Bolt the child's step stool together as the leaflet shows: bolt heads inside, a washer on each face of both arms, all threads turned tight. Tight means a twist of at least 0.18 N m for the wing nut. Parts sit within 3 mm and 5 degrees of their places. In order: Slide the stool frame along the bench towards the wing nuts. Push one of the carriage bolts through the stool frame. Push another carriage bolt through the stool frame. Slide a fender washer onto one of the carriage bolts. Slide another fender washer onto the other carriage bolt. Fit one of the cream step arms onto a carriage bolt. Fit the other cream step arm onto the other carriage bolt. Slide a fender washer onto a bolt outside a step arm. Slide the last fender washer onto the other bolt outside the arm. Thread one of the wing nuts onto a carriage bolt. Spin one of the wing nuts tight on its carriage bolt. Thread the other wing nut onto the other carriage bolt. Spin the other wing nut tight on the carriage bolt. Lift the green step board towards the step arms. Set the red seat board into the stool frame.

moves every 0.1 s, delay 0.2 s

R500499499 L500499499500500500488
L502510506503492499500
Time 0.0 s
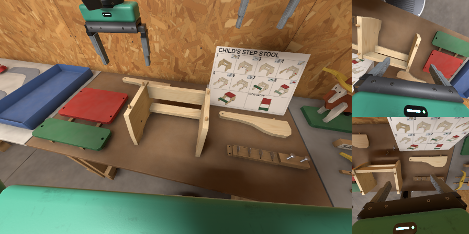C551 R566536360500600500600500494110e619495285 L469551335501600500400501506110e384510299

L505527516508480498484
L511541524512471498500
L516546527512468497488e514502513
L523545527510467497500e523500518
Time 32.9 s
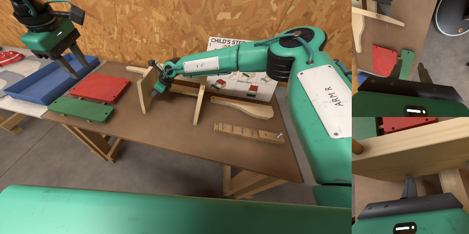C551 R473621382447583516528499596000e575541326 L429560339501599517479517404044e358523273

hold
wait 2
R510488496
R519475494
R519459494
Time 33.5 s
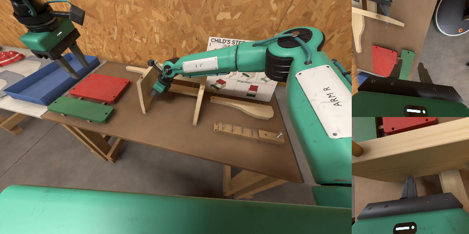C551 R475618382447583517529499596000e577540326 L429561339501599517479516404044e358523272

R511449495
R504442497
R501439499
R501438500
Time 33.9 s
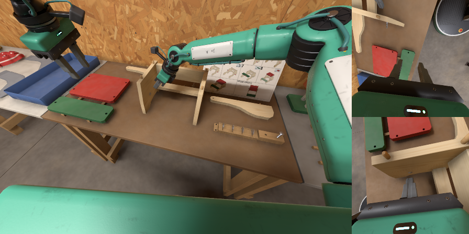C551 R479597381447583517529499596000e583529322 L429560339501599517479517404044e358523273

R501441499
R501462498
R501486498
R501499499
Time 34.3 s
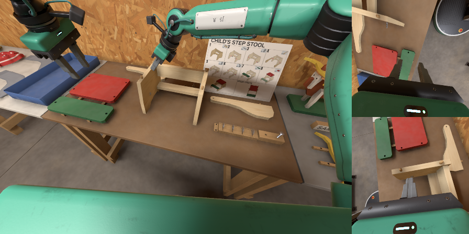C551 R479578381447583517529499596000e584519319 L429560339501599517479517404044e358523273

hold
hold
hold
B500499499
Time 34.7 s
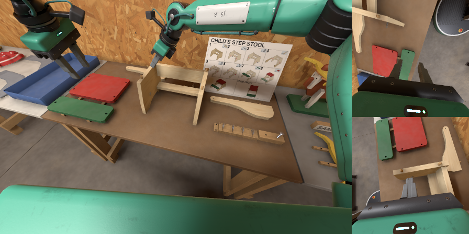C551 R479578381447583517529499596000e584519318 L429561339501599517479516404044e358523273

B499491493
B498477481
B496461469
B494450459
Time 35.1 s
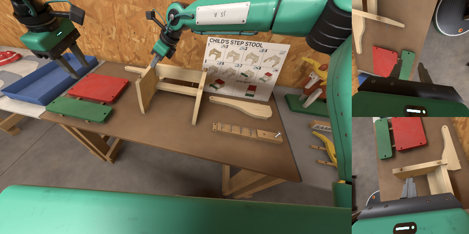C551 R480578381447583517529499596000e584519319 L430561339502599517479517404044e358522271

B493443454
B493445455
L495500498500500499500 B494451460
B495463469
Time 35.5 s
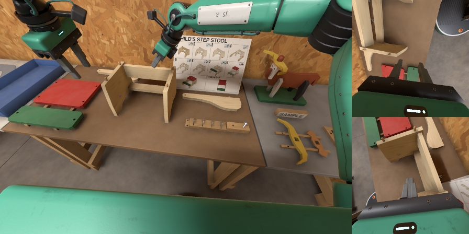C551 R479577381446583517529499596000e583519318 L429560339500599517479516404044e357522272

B497478481
hold
hold
hold
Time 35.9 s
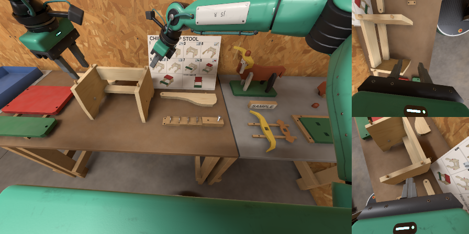C551 R478577381446582517529499596000e582519319 L428560339501599517479516404044e356523273

hold
hold
hold
hold
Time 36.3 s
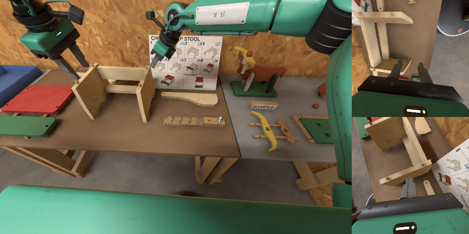C551 R479578381447583517529499596000e584519318 L429560339501599517479516404044e358523272

hold
R500499499 L523509497510500500500
L548518496520499500500
L562523498522498498500e518484521
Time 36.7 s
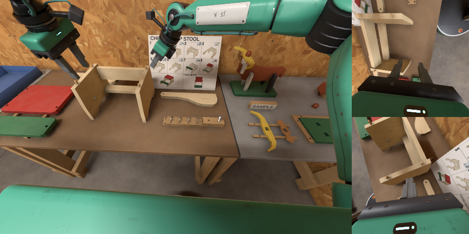C551 R479578381447583517529499596000e584519318 L432562339501598521479521404044e359523273

L563522503519496494497e526481528
L563523508516494491500e532481535
L561523510513492488500e537485540
L562522510511491486500e542488544
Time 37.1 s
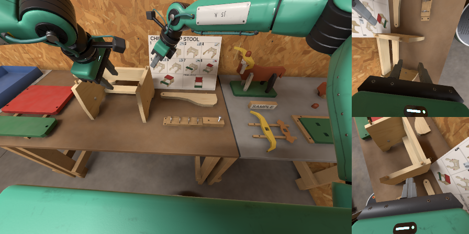C551 R479578381447583517529499596000e584519319 L459573341505587549489550414041e368515284

L562522510510490484500e546494546
L562522510508489483500e549500546
L563522509507488482500e553507547
L563521508505487480497e555515546
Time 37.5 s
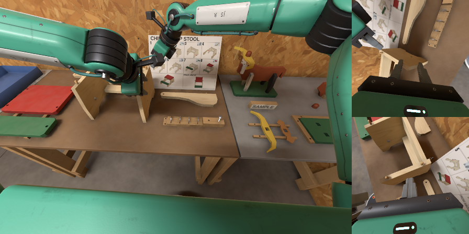C551 R479578381447583517529499596000e584519318 L481581346513579560511559420041e386511302

L562521507504485479500e556522544
L562522505504484478500e559527541
L562522503503483477500e561533537
L561521499502481476500e561539533
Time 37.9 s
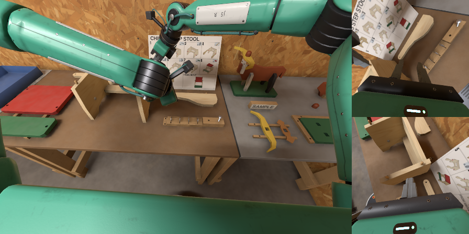C551 R479578381447583517529499596000e584519318 L509592350521569570548555432038e410519320

L560521494502480475500e564543528
L559522489501478475500e569545521
L557522484500477476500e570547514
L554522477499476477500e570549507
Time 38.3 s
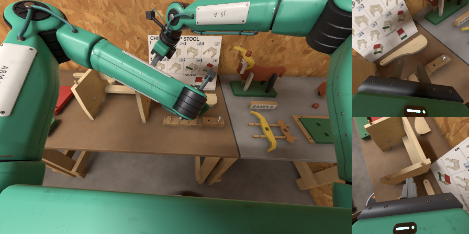C551 R479578381447583517529499596000e583519318 L531600348521561576578537449038e437535332

L549521471499475478500e572544498
L544524467499474480500e574530489
L538525467499475483500e567527484
L523516478499484490500
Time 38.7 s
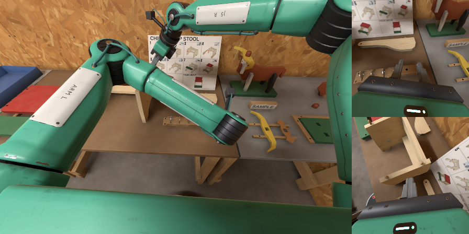C551 R479578380446583517529499596000e583519318 L552610338510557582598509482038e467552332

L507505491
hold
hold
hold
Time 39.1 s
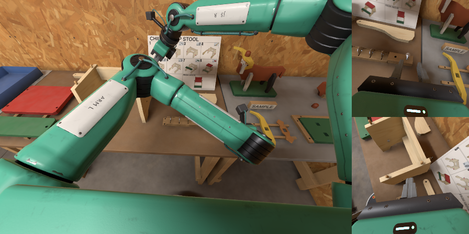C551 R479578381446583517529499596000e583519318 L557615333504557582600500496038e478557329

hold
L500499499
hold
L499500500
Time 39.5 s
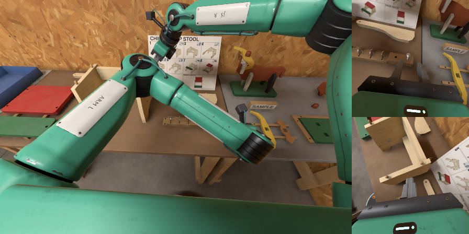C551 R479578381446583517529499596000e583519318 L557615333504557582600500495038e478557329

L498500500
hold
hold
hold
L498507512
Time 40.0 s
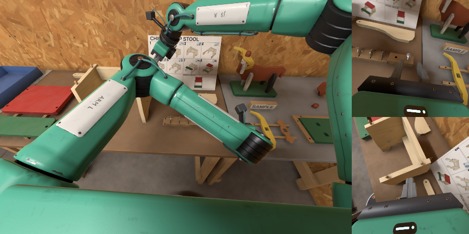C551 R479578381446583517529499596000e583519318 L557615333504557582600500495038e477557329

L497516525499500501500
L496520532
L496519529499500501500
L497514522
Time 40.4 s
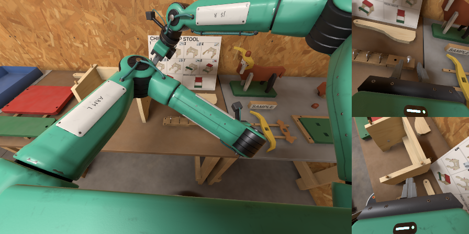C551 R479578381446583517529499596000e583519318 L556620342503558582600501496038e474560330

L499509513
L500503505
hold
L499499499
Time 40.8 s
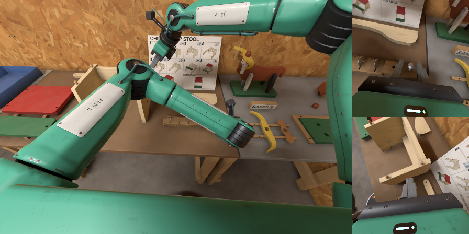C551 R479578381446583517529499596000e583519318 L556625349503558581600502495038e472562331

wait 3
L501499499
L502498498
hold
hold
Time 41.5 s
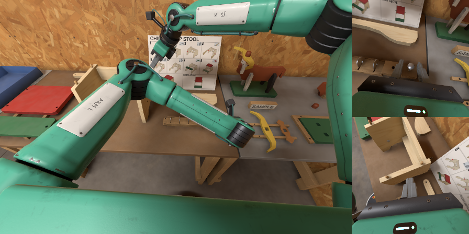C551 R479578381446583517529499596000e583519318 L556625348503558581600502495038e473562331

hold
hold
hold
L499499499500500500462
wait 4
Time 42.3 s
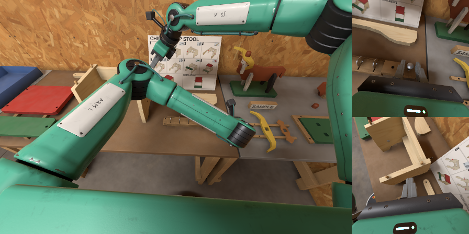C551 R479578381446583517529499596000e583519318 L556625348503558581600502495017e473562331

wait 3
L500485499
L498471499
L491459499499501499500e484475504
L481457498498502498500e473472506
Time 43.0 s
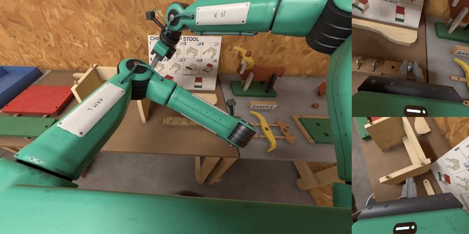C551 R479578381446583517529499596000e583519318 L556619348503558581600502495017e472559331

L465461497497503496500
L451469496495503494500
L442475497494503493500
L441477497493503493500e424491500
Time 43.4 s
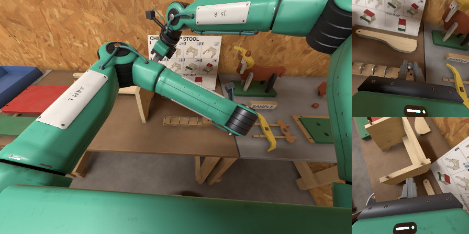C551 R479578381446583517529499596000e583519318 L546605347508561579600497492017e454549334

L441479498492502493500e421491494
L441479498491500492500
L440479499491499491500
L440481500491498491500e420501473
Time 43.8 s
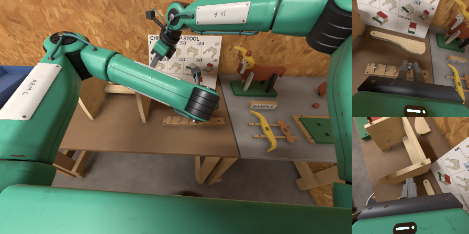C551 R479577381446583517529499596000e583519318 L519594346519568571598483490017e421545332

L440481502489496491500
L441480503488494491500
L441481504487492490500e433507457
L441483505486490489500e439506453
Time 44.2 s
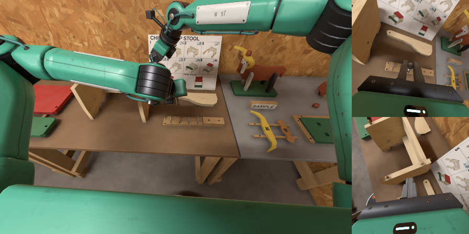C551 R479577381446583517529499596000e584519318 L498587346525574562596471497017e389545318

L441485508484487488500e447506452
L442488511481484488500
L446493513479481488500
L451499515477479487500
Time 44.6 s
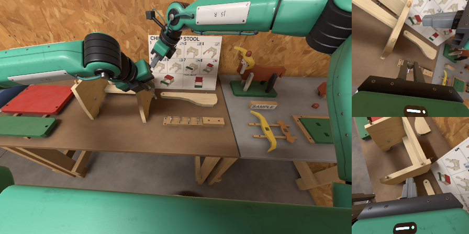C551 R479578381447583517529499596000e584519318 L473581349529582550588456520017e366549298

L459506516476477487500
L467512517476477488500
L476519517476477489500
L483527517476477489500
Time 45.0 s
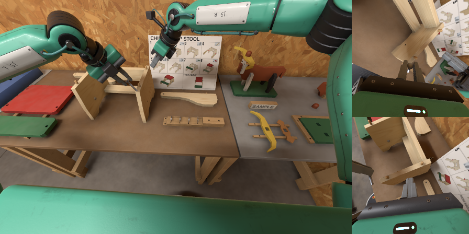C551 R479578381447583517529499596000e584519318 L453581356534589530566454559017e359553289

L489537517475477489500e504512507
L493544517476478489500e506515510
L498551517477480488500e507518511
L502557515479482488500
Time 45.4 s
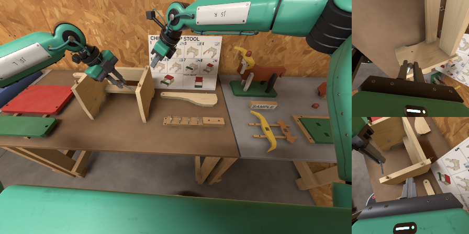C551 R479578381447583517529499596000e584519318 L446597364544590508531476592017e360558291

L506560511483486490500
L508555507488491492500
L507535503494495495500
L503511500
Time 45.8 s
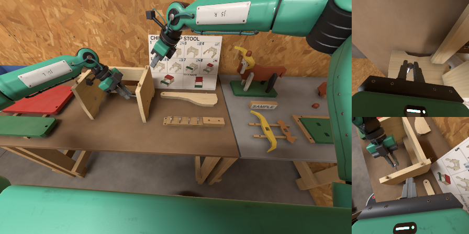C551 R479577381447583517529499596000e584519318 L447618369556583497510497599017e364568295

hold
hold
L501499499500500500500
hold
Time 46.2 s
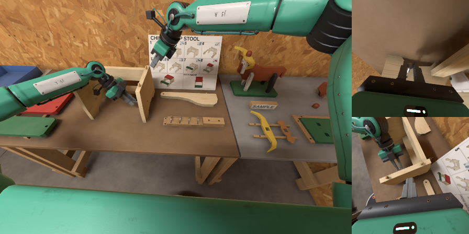C551 R479577381447583517529499596000e584519318 L448624370558581496507499600017e364570296

hold
hold
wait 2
L501498499
L502498499
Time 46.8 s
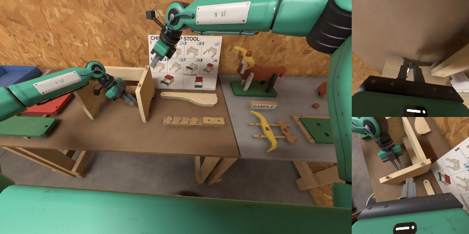C551 R479577381447583517529499596000e584519318 L448624370558581496507500600017e364570296

hold
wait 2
L502495498
L502492497
L502490497
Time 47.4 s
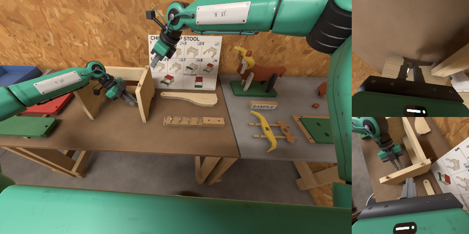C551 R479577381447583517529499596000e584519318 L448624370558581496507500600017e364569296

L502490497
hold
hold
hold
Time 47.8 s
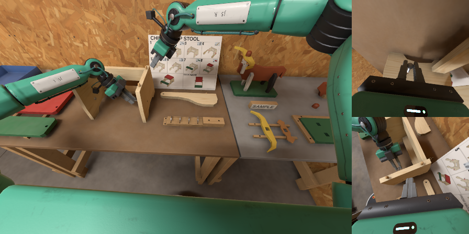C551 R479577381447583517529499596000e584519318 L449620369558581496507499600017e364568295

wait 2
L502499498499500499500
L503499499
L504499499
L505498499
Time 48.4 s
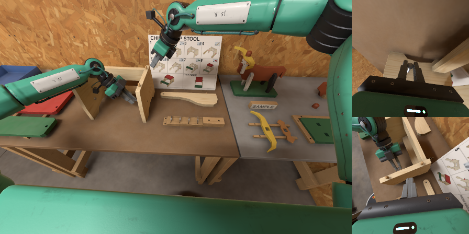C551 R479577381447583517529499596000e584519318 L449621369559581495507501600017e364569296

L505498498
L505498498
hold
L502499499
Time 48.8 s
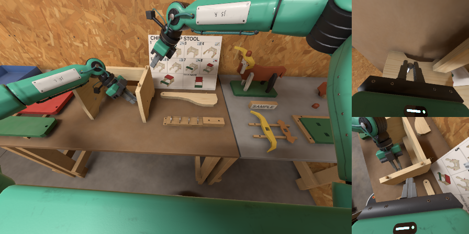C551 R479577381447583517529499596000e584519318 L451620369559581495507500600017e364569296

hold
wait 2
L509499498
L517499497
L521499497
